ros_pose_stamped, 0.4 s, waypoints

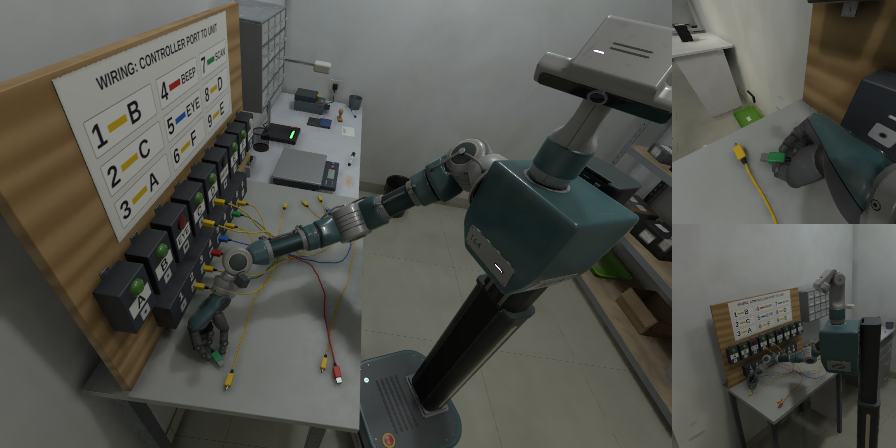R 667 -74 796, -14 59 -80, 97 24 1, 7, tips 15 31 124, 15 62 126, 7 44 75, -10 40 66, -21 39 59. Base. Camera 610 337 1562, -32 -69 -65, -94 30 15
pose: {position: {x: 0.6665, y: -0.0738, z: 0.7964}, orientation: {x: -0.583, y: -0.747, z: -0.198, w: 0.249}}
gripper: {position: 0.0069}
thumb: {thumb_x: 0.0151, thumb_y: 0.0308, thumb_z: 0.1245}
index: {index_x: 0.0154, index_y: 0.0617, index_z: 0.1258}
middle: {middle_x: 0.0066, middle_y: 0.0438, middle_z: 0.0745}
ring: {ring_x: -0.0097, ring_y: 0.0402, ring_z: 0.0660}
little: {little_x: -0.0214, little_y: 0.0390, little_z: 0.0592}
base: {forward: 0.0000, left: 0.0000, turn_left: 0.000}

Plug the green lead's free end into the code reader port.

gripper: {position: 0.0000}
thumb: {thumb_x: 0.0160, thumb_y: 0.0430, thumb_z: 0.1207}
index: {index_x: 0.0176, index_y: 0.0495, index_z: 0.1212}
middle: {middle_x: 0.0066, middle_y: 0.0438, middle_z: 0.0715}
ring: {ring_x: -0.0097, ring_y: 0.0402, ring_z: 0.0630}
little: {little_x: -0.0204, little_y: 0.0390, little_z: 0.0562}
base: {forward: 0.0001, left: -0.0001, turn_left: 0.000}
